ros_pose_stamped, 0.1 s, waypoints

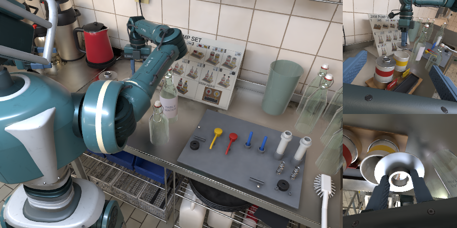R 546 -184 184, -19 2 -98, 0 -100 -3, 37. L 498 167 274, 24 -97 -10, -97 -24 -1, 110. Base. Camera -400 -401 819, 73 6 -68, 7 -100 0
right_pose: {position: {x: 0.5461, y: -0.1843, z: 0.1839}, orientation: {x: -0.995, y: -0.001, z: 0.095, w: 0.013}}
right_gripper: {position: 0.0370}
left_pose: {position: {x: 0.4983, y: 0.1674, z: 0.2739}, orientation: {x: 0.580, y: -0.461, z: 0.531, w: 0.411}}
left_gripper: {position: 0.1100}
base: {forward: 0.0000, left: 0.0000, turn_left: 0.000}

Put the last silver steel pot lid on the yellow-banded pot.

right_pose: {position: {x: 0.5372, y: -0.1392, z: 0.1716}, orientation: {x: -0.995, y: -0.025, z: 0.101, w: 0.001}}
right_gripper: {position: 0.0004}
left_pose: {position: {x: 0.4985, y: 0.1671, z: 0.2737}, orientation: {x: 0.580, y: -0.461, z: 0.531, w: 0.411}}
base: {forward: -0.0001, left: 0.0001, turn_left: 0.000}
